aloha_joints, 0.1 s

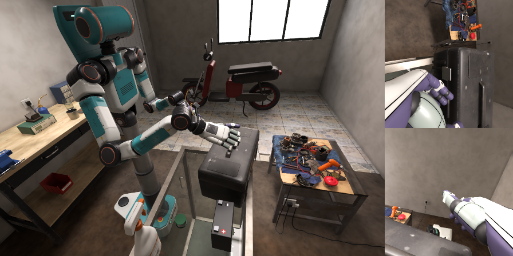R joints 27 28 -12 101 32 -67 39, 617 -209 298, 27 42 -87, 96 -23 18, 0, tips 64 95 80, 23 89 110, 5 92 116, -13 87 111, -33 77 96. L joints 0 9 -26 123 5 -66 147, 471 0 240, 67 -74 -10, -31 -40 86, 39, tips 15 -20 121, 21 -75 123, 4 -75 123, -12 -76 120, -28 -78 107. Torso joints 685. Camera 674 -794 757, -27 79 -55, 96 26 -9
[-0.002, 0.163, -0.460, 2.154, 0.079, -1.146, 2.563, 0.42, 0.015, -0.020, 0.121, 0.021, -0.075, 0.123, 0.004, -0.075, 0.123, -0.012, -0.076, 0.120, -0.028, -0.078, 0.107, 0.476, 0.483, -0.204, 1.770, 0.551, -1.163, 0.673, 0.00, 0.064, 0.095, 0.080, 0.023, 0.089, 0.110, 0.005, 0.092, 0.116, -0.013, 0.087, 0.111, -0.033, 0.077, 0.096, 0.685]

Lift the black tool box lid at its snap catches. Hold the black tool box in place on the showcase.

[-0.020, 0.133, -0.459, 2.046, 0.159, -1.080, 2.590, 0.43, 0.015, -0.020, 0.122, 0.021, -0.075, 0.123, 0.004, -0.075, 0.123, -0.012, -0.076, 0.120, -0.028, -0.078, 0.108, 0.600, 0.412, -0.341, 1.598, 0.446, -1.158, 0.612, 0.00, 0.064, 0.095, 0.080, 0.023, 0.089, 0.110, 0.004, 0.092, 0.116, -0.014, 0.087, 0.111, -0.033, 0.077, 0.096, 0.684]
